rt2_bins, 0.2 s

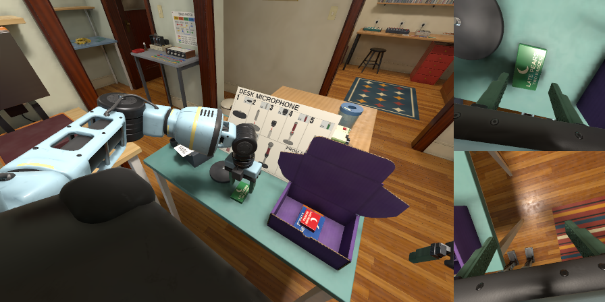R 518 -267 928, 21 1 -98, 1 -100 -1, 108. L 491 244 862, 2 -2 -100, 9 -100 2, 65. Base. Head 37 42. Camera 148 51 1380, 59 45 -67, 61 -80 0

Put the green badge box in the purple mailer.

0 128 128 128 128 128 128 5 131 130 112 128 128 130 105 128 128 128 128 128
